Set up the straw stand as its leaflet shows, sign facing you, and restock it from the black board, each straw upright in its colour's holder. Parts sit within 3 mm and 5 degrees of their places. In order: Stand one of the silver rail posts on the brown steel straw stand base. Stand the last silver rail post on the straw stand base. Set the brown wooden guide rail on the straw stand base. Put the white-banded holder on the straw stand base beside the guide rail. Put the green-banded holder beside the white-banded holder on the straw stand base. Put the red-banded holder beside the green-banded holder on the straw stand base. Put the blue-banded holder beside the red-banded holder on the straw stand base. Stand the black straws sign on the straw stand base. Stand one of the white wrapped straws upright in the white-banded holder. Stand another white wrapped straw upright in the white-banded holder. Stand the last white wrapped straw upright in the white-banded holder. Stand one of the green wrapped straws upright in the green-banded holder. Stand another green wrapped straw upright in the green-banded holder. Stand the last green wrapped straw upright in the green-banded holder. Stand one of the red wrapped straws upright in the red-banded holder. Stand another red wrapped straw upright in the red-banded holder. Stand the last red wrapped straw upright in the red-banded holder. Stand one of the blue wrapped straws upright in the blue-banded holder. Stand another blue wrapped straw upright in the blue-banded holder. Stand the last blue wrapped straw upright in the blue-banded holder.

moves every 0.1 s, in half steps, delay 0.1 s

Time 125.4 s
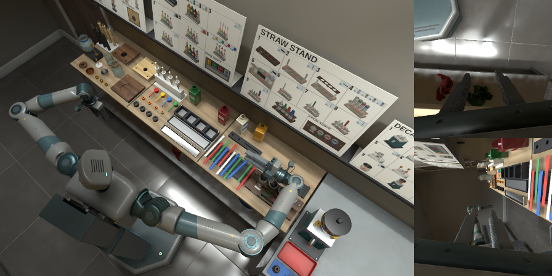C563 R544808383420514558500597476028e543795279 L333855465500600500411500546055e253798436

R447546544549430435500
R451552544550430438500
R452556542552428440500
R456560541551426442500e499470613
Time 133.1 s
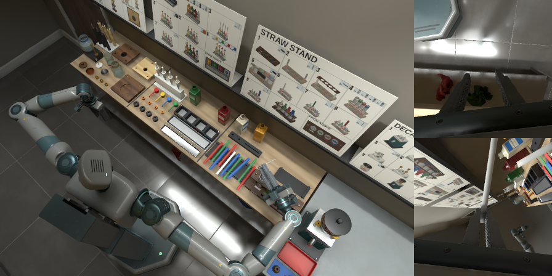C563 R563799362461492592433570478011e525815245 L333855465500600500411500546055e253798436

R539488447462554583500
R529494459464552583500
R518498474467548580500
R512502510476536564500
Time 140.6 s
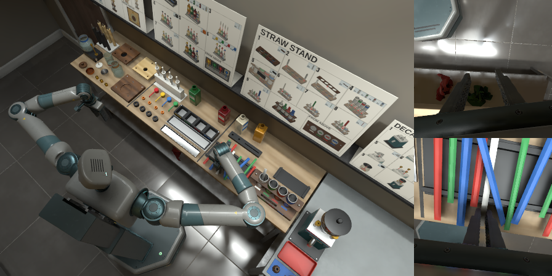C563 R514872383498600498578500438011e547804306 L333855465500600500411500546055e253797436

R511412485508524521500
R519396470517540539500
R529390461523554555500
R534388456527562563500
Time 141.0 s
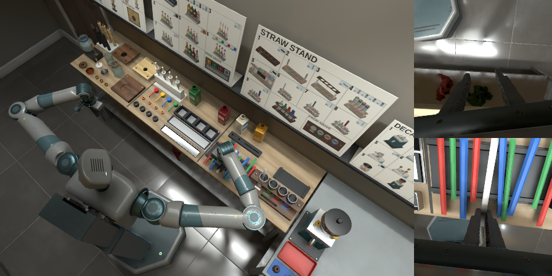C563 R515861382489599502571509431011e547802299 L333856465500600500411500546055e253797436

R538390457528566565500
R540392458530568566500
R542392458530570568500
R544394459528570567500
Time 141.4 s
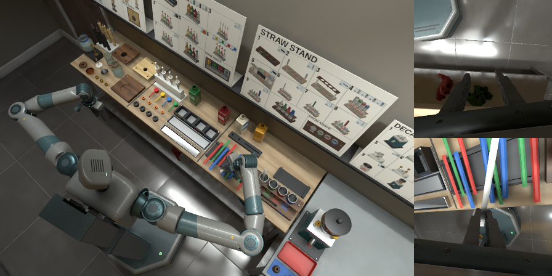C563 R521844375461589524536539415011e542801275 L333855465500600500411500546055e253797436

R548396458527568569500e442508380
R550402459527566569500e440512390
R555410458525566570500e438514395
R561418458524566572500e435512403
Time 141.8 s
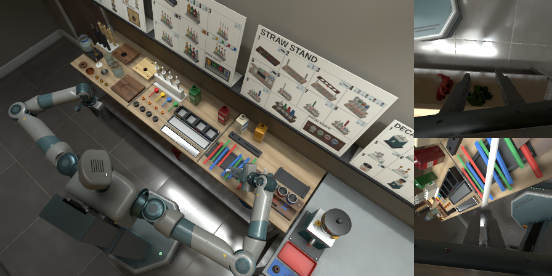C563 R528828369447566554486556418011e532801255 L333855465500600500411500546055e253797436

R571426459524566572500e433514413
R582432458524566572500e435516419
R596436458525568570500e435518426
R605436457525568568500e437520433
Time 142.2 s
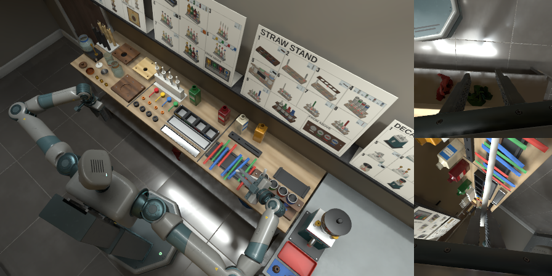C563 R538816362451537579439550439011e522803241 L333855465500600500411500546055e253797436

R613438457526570566500e439520440
R618440456526570566500e440522444
R622442464528572567500e446516452
R620448478525568562500e459514464
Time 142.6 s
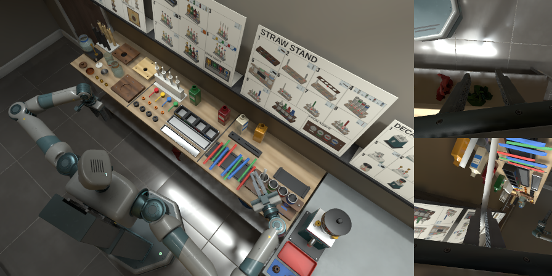C563 R555806356475511596408527473011e513806231 L333855465500600500411500546055e253797436

R590462513520550546500e488508490
R554480544511530526500
R524492559
R508498555
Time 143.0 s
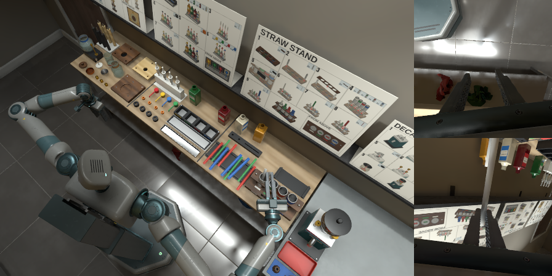C563 R571800356504497600400501504011e509808228 L333855465500600500411500546055e253797436

R502498534
hold
R496498505
hold
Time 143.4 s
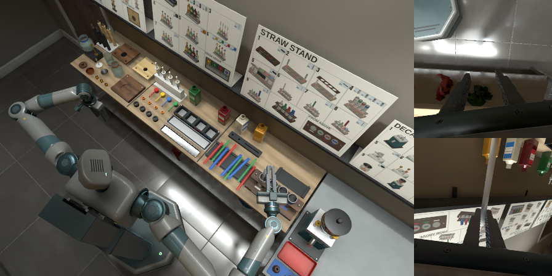C563 R572800363506496600400500506011e513807231 L333855465500600500411500546055e253797436

hold
hold
R498516499
R498538499
R498568501
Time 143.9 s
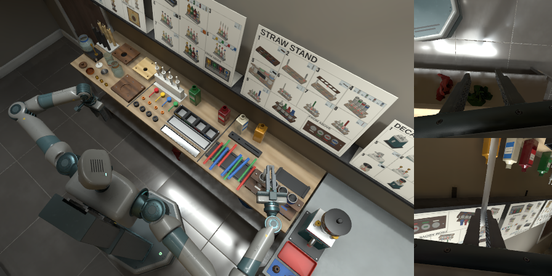C563 R572801363506497600400500506011e513807231 L333855465500600500411500546055e253797436

R499590502498500499500
R499608504496500499500e502544507
R499614504
R499606504496500499500
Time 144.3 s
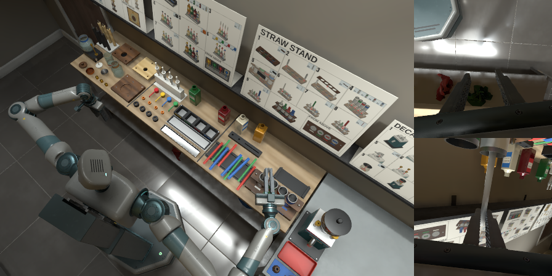C563 R572813364506497600400500506011e513812232 L333855465500600500411500546055e253797436

R499590504
R499570502
R498550501498500501500
R498530501
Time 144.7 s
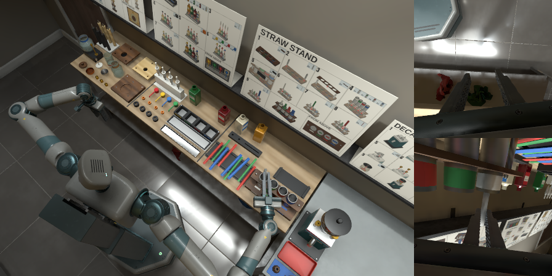C563 R572828364506498600400500506011e513818233 L333855465500600500411500546055e253797436

hold
hold
R499500498
hold
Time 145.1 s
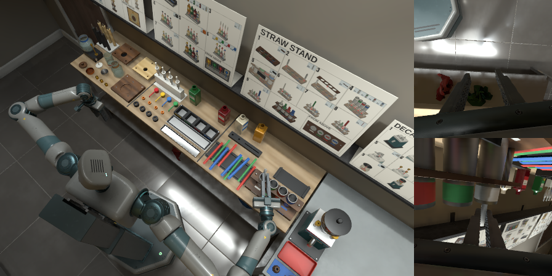C563 R572832365506499600400500506011e514819234 L333855465500600500411500546055e253797436

hold
R498498499500500500513
R498498499
hold
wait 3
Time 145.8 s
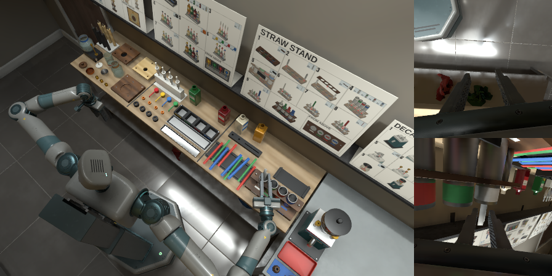C563 R572833365506499600400500506024e514819234 L333855465500600500411500546055e253797436

R497480489
R496450472
R491420460502494492500e480480477
R484400462508484480500e488486486
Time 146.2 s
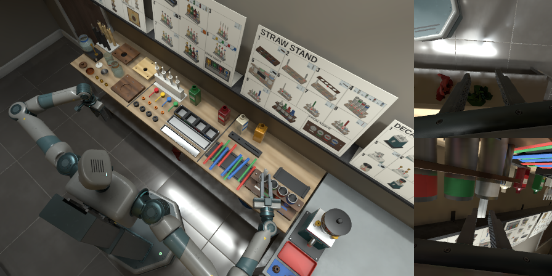C563 R572829363506499600400500506024e513818233 L333855465500600500411500546055e253797436

R473402479514470460500
R466422502522458442500
R458444523528448427500
R455460532533444420500
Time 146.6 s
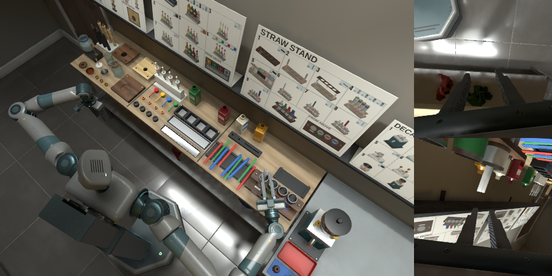C563 R568815360490493599403521491024e513817233 L333855465500600500411500546055e253797436

R455470537535442419504
R455478537537442419500
R458486535539440420500
R462494535541440420500
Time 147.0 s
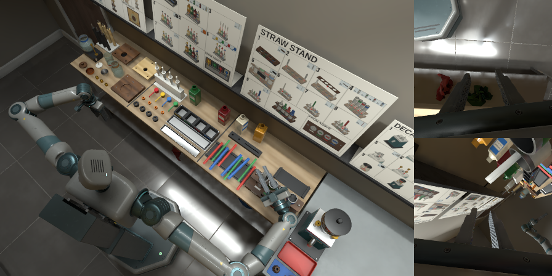C563 R562811366455487588427563472028e526816248 L333855465500600500411500546055e253797436

R464502535545440422500e583408659 Le499500502
R466510536547440422500e573420666
R468516536547440422500e561440671
R470522537548440425500e545452668
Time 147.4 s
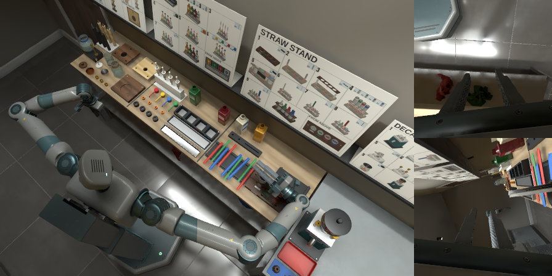C563 R557812371426496567471592474028e540803270 L333856465500600500411500546055e253797436

R470526537547438427500e532462662
R472530537547438427500 Le501504502
R470534537547438427500
R466538538549436429500e502460618
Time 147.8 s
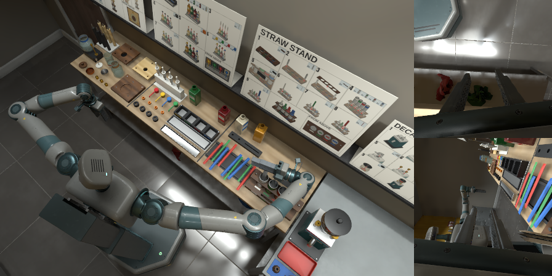C563 R553816377410516541516599496028e546796295 L333855465500600500411500546055e253797436

R459542538550434432500
R452544540551432434500
R450548541553432437500
R447550542554430439500e494462548
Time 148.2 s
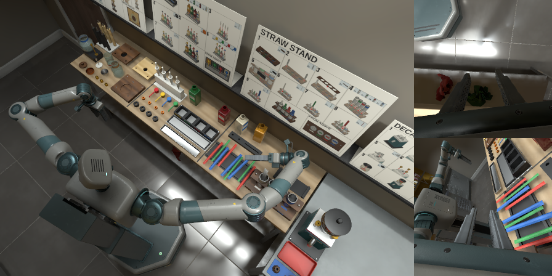C563 R547823383411542517545583533028e547790311 L333855465500600500411500546055e253797436

R449552545553426443500e490462545
R451552546552424445500e492464546
R454554549553420449500
R456554554551418455500
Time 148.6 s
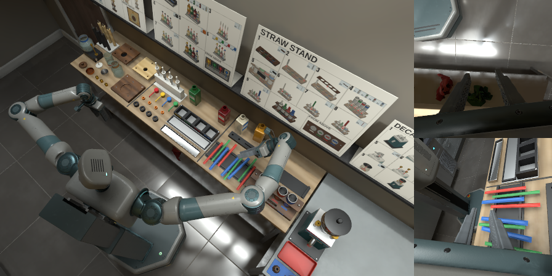C563 R539831391424565499545554571028e546784318 L333855465500600500411500546055e253797436

R462556557548414458500
R466558563547412462500
R471558568545410463500e485488569
R475558574542408467500
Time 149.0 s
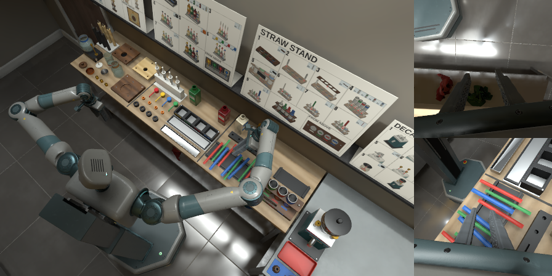C563 R533840400445582488514524596028e544782326 L333855465500600500411500546055e253797436

R477560581539406468500
R482560587537404469500
R487562592536404471500
R491560598533402473500
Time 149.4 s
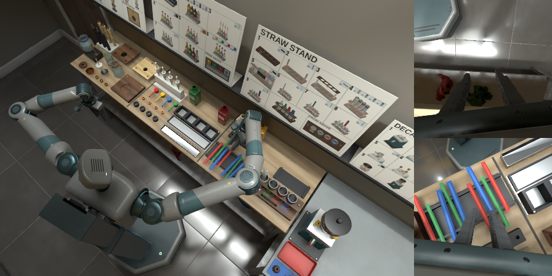C563 R530850413468593484467505594028e542782337 L333856465500600500411500546055e253797436

R493556592529410473500
R496546580522424477500
R497532558515446484500
R498516533509470490500
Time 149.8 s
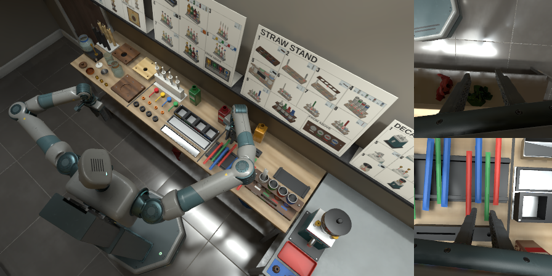C563 R529859427488598487428500569028e538784349 L333856465500600500411500546055e253797436

hold
hold
hold
hold
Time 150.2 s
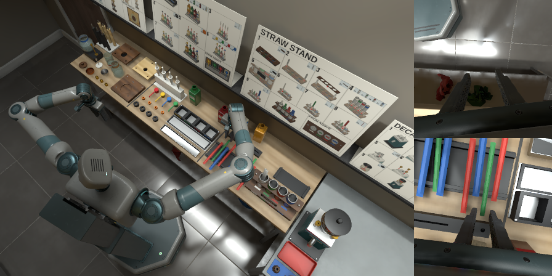C563 R529860430492599489422501562028e537784353 L333855465500600500411500546055e253797436

R499516496502500501493
R498532493
R497546491
R498548493
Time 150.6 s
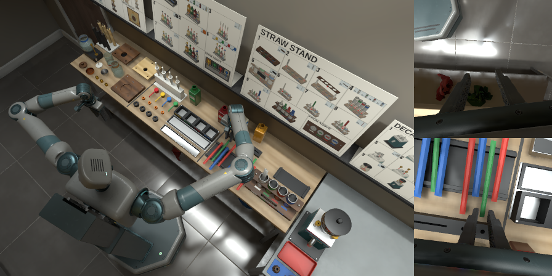C563 R529863430491599489422500562021e537785352 L333856465500600500411500546055e253797436

R497546495
R499538498
R499524498
R499512498500500500479
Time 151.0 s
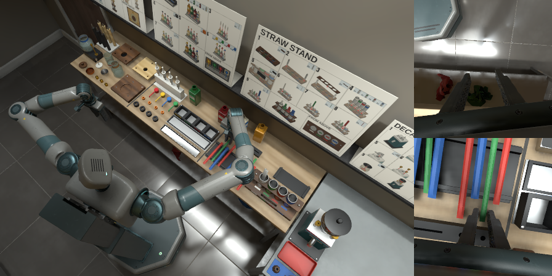C563 R528870429491599489422500562021e538789352 L333856465500600500411500546055e253797436

hold
hold
hold
R501494496
R504470493502500499500
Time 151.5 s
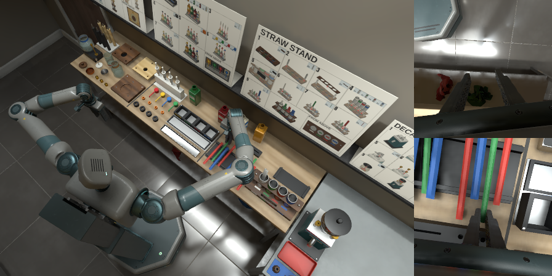C563 R528871429491599489422500562011e538790352 L333856465500600500411500546055e253797436

R509438484506500495500
R528410456519500485500e523450417
R546396424533500474500
R566390395544500465500
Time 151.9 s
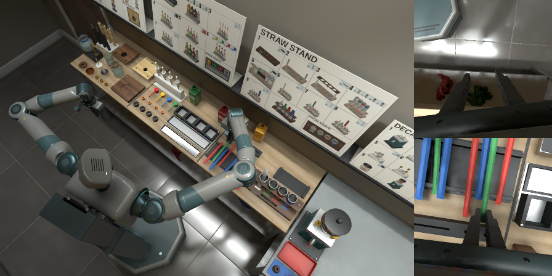C563 R531862426496600494422500562011e539786348 L333856465500600500411500546055e253797436

R575390378551500461500
R579390371554502460500
R580392368555502458500
R580390368555502456500
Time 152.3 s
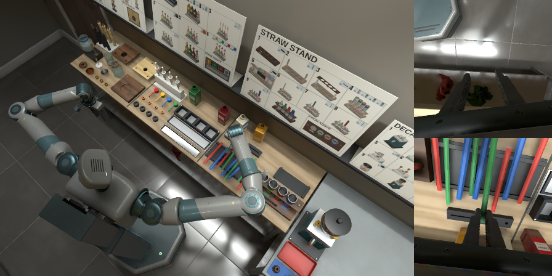C563 R542845408517596522422500562011e545782314 L333855465500600500411500546055e253797436

R581388366556502454500
R581386364558502455500
R582384362558502455500
R582384362558502453500e410638307
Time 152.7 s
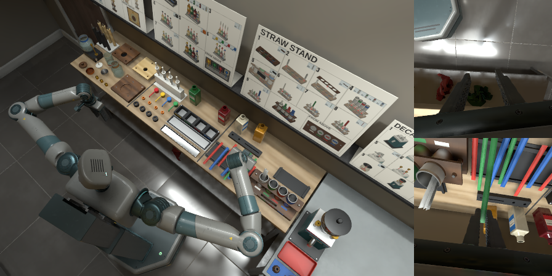C563 R555828387538579549422499563011e542794277 L333855465500600500411500546055e253797436

R582382362558502453500e396646328
R584384367558502453500e389650357
R588388374559502451500e386644386
R594404391556502452500e395630414
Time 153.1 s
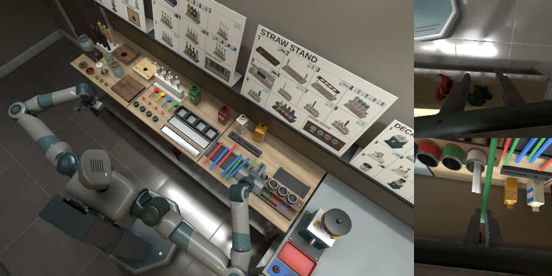C563 R568810366554548569422498563011e527816248 L333855465500600500411500546055e253797436

R596422412551504455500e413610442
R580448451538502465500e449568474
R558474488e484532497
R533490508
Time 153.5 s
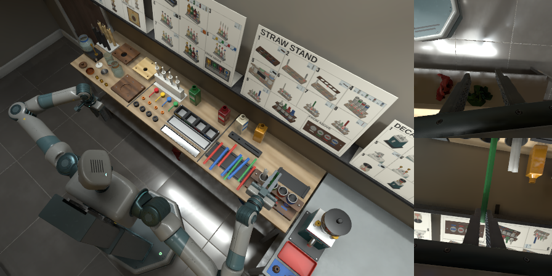C563 R582798353562517576423499563011e513833237 L333855465500600500411500546055e253797436

hold
hold
hold
hold
R498518499
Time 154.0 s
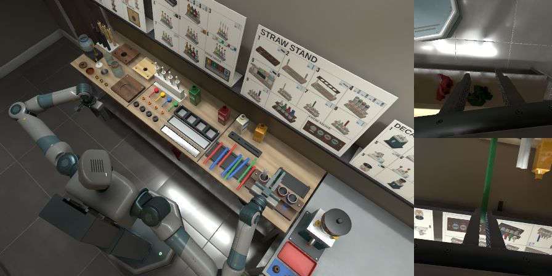C563 R585798355563513577423500563011e513834238 L333855465500600500411500546055e253797436

R500540500499502502500
R503570503497502503500e483522493
R506592508494500505500e483524495
R510608514492500506500e485522495
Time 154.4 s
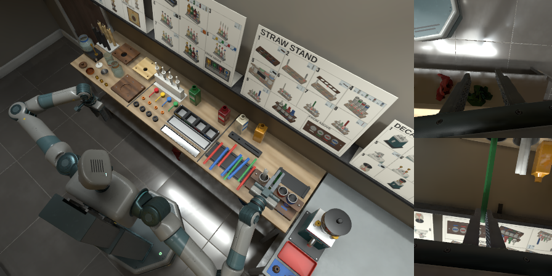C563 R585803355563514576423500564011e512836237 L333855465500600500411500546055e253797436

R512614516491500508500e488520498
R510604514491500508500e491520501
R508590509
R505570506
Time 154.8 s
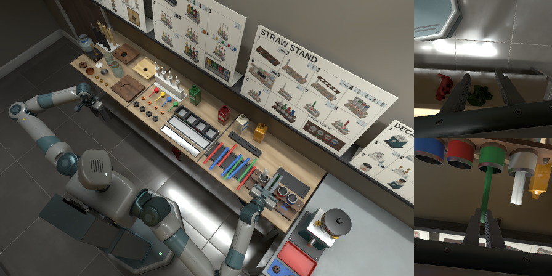C563 R587820358563519575423500564011e509840237 L333855465500600500411500546055e253797436

R501552502497500503500
R499530502
R498516499
hold
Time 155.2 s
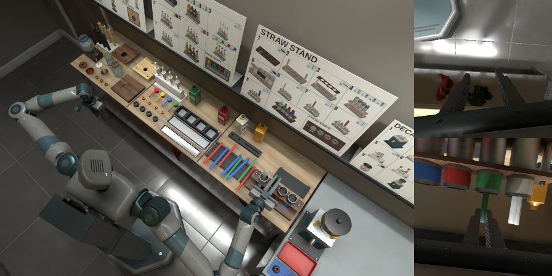C563 R588830359562522575423500564011e508842237 L333855465500600500411500546055e253797436

hold
hold
R498498499500500500512
hold
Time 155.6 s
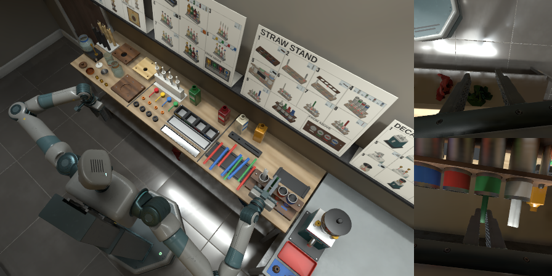C563 R588830359562522575423500564011e508842237 L333855465500600500411500546055e253797436

hold
hold
R497492495
R488470484
R480444477498500501500e498482487
